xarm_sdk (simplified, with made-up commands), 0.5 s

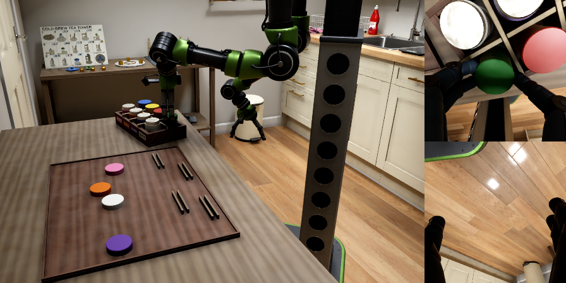R 246 -268 660, -2 -16 -99, 100 -1 -2, 126, tips 0 -75 146, 12 74 147, -12 74 147. L 393 211 901, -2 4 -100, 35 -93 -4, 41, tips 0 29 144, 12 -29 146, -12 -29 146. Base. Camera -155 1281 1308, 32 -86 -39, -94 -35 0
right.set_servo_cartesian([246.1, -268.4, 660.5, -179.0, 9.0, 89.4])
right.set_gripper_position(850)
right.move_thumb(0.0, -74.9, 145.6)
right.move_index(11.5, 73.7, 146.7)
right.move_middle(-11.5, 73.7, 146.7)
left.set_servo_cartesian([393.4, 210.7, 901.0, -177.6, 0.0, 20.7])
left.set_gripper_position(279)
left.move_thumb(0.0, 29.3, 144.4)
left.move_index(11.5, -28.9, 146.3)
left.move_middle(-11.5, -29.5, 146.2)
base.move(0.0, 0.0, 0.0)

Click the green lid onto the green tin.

right.set_servo_cartesian([246.2, -268.2, 660.5, -179.0, 9.1, 89.4])
right.move_index(11.5, 73.6, 146.8)
right.move_middle(-11.5, 73.6, 146.8)
left.set_servo_cartesian([393.6, 210.9, 906.5, -177.6, 0.1, 20.7])
left.set_gripper_position(335)
left.move_thumb(0.0, 34.4, 144.6)
left.move_index(11.5, -33.0, 146.4)
left.move_middle(-11.5, -34.2, 146.3)
